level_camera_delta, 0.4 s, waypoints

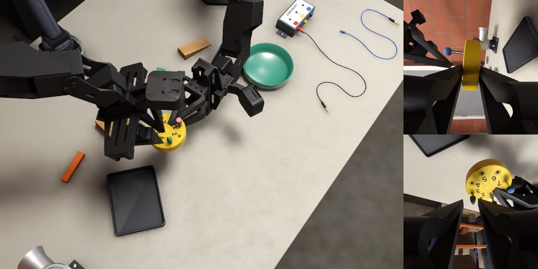R -44 621 292, 51 86 -2, 8 -2 100, 19. L -20 668 337, -58 3 -82, 5 100 0, 17. Camera 807, 4 90 43, 100 -4 0

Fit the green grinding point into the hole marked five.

R513523504501499500500 L500500500500500500496
